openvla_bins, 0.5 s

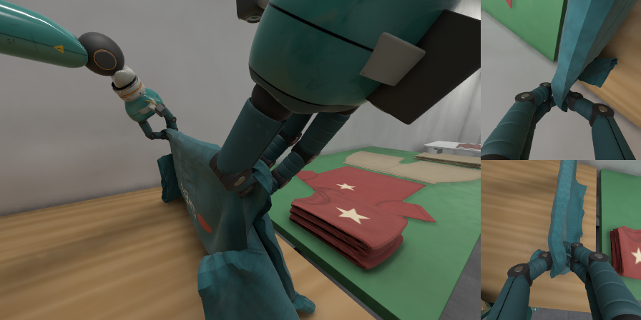R 13 19 160, -29 65 70, 75 -29 59, 0, tips 0 -9 146, 12 5 147, -12 4 148. L -221 -79 523, 20 53 83, -57 75 -34, 0, tips 0 8 145, 12 -5 148, -12 -5 147. Base. Head 15 15. Camera 294, 0 -97 -26

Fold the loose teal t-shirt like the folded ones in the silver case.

126 130 127 127 129 127 0 128 128 128 128 128 128 128 128 128 126 130 127 128 128 129 0 128 128 128 128 128 128 128 128 128 128 128 128 128 128
